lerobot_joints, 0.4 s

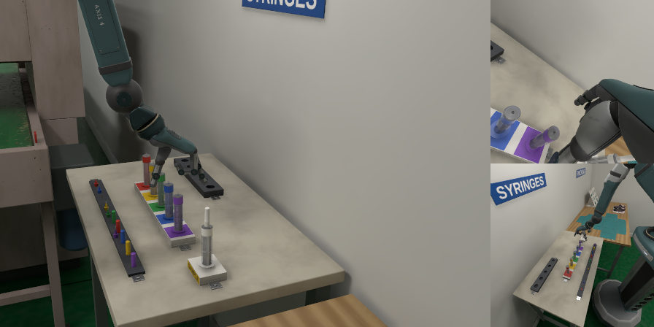R joints 30 41 126 -24 0, 483 -229 151, 0 0 -100, 86 -50 0, 72, tips 15 -12 123, 15 105 124, 6 43 75. Torso joints 799. Base. Camera -145 -1120 597, 64 69 -34, 74 -67 3
{"j1.pos": 30.2, "j2.pos": 40.6, "j3.pos": 126.3, "j4.pos": -24.0, "j5.pos": 0.1, "grip.pos": 75, "thumb_x.pos": 14.7, "thumb_y.pos": -12.3, "thumb_z.pos": 122.9, "index_x.pos": 15.2, "index_y.pos": 105.1, "index_z.pos": 123.9, "middle_x.pos": 5.9, "middle_y.pos": 43.4, "middle_z.pos": 75.2, "t1.pos": 798.6, "forward.pos": 0.0, "left.pos": 0.0, "turn_left.pos": 0.0}

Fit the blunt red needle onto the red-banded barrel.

{"j1.pos": 27.6, "j2.pos": 39.3, "j3.pos": 128.9, "j4.pos": -25.4, "j5.pos": 0.2, "grip.pos": 51, "thumb_x.pos": 15.7, "thumb_y.pos": 4.7, "thumb_z.pos": 124.9, "index_x.pos": 15.2, "index_y.pos": 93.2, "index_z.pos": 125.9, "middle_x.pos": 5.7, "middle_y.pos": 43.5, "middle_z.pos": 74.5, "t1.pos": 798.6, "forward.pos": 0.0, "left.pos": 0.0, "turn_left.pos": 0.0}
